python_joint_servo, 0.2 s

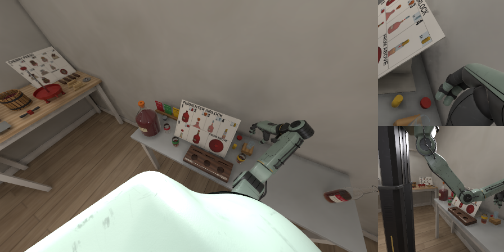R joints 0 35 81 35 -100 -58, 689 129 181, -1 1 -100, 34 94 0, 55, tips 19 19 149, 31 93 150, 8 94 150, -13 48 79. Torso joints 648. Camera 77 58 861, 39 48 -79, 78 -63 0
arm.servo_j([-0.009, 0.611, 1.422, 0.616, -1.743, -1.013])
arm.gripper.move(0.055)
arm.move_thumb(0.019, 0.019, 0.149)
arm.move_index(0.031, 0.093, 0.150)
arm.move_middle(0.008, 0.094, 0.150)
arm.move_ring(-0.013, 0.048, 0.079)
torso.move(0.648)

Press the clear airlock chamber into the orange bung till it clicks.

arm.servo_j([-0.004, 0.586, 1.395, 0.608, -1.698, -1.050])
arm.move_thumb(0.019, 0.018, 0.149)
arm.move_ring(-0.014, 0.048, 0.079)
